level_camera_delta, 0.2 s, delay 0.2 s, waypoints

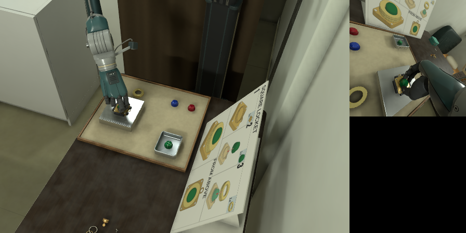R -149 840 752, -1 100 0, 42 1 -91, 17, tips 15 30 124, 24 62 125, 7 61 125, -10 43 58, -22 41 52. Base. Camera 901, 3 77 64, 100 -4 0

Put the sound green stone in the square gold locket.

R500501501500498500504t500497500i500502500m500501500r500500500l500500501 B500500500
